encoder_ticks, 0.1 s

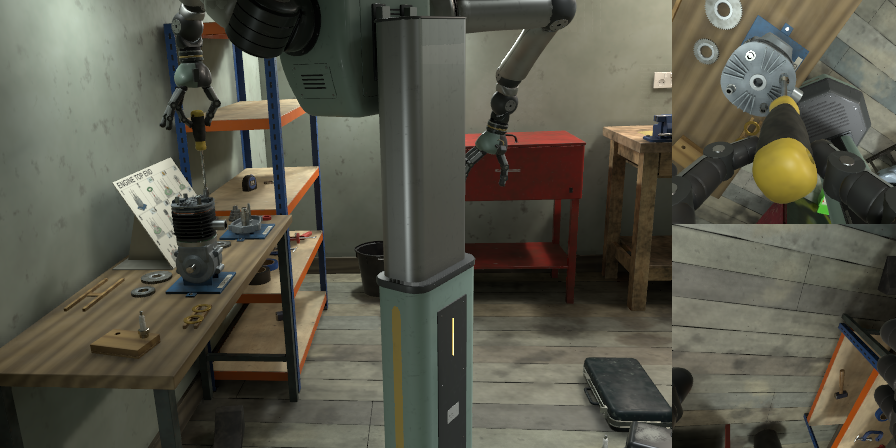R joints 84 137 -120 105 -45 7 6, 94 -634 202, 26 5 -96, 62 76 21, 117, tips 0 -68 145, 23 67 147, 0 67 147, -23 67 147. L joints 128 8 -129 94 -54 35 -122, 545 43 438, 0 0 -100, -45 -89 0, 26, tips 0 24 144, 23 -86 142, 0 -20 146, -23 -77 145. Torso joints 919. Base. Camera -784 1034 596, 64 -72 -27, -76 -65 -5
3003,3605,683,3244,1540,2127,2118,117,0,-68,145,23,67,147,0,67,147,-23,67,147,3503,2135,577,3120,1437,2445,659,26,0,24,144,23,-86,142,0,-20,146,-23,-77,145,919,0,0,2048

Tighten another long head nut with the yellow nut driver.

3004,3605,681,3242,1542,2127,2117,118,0,-69,145,23,66,147,0,67,147,-23,66,147,3528,2121,542,3135,1488,2452,380,11,0,4,136,23,-87,141,0,10,132,-23,-77,145,920,0,0,2048
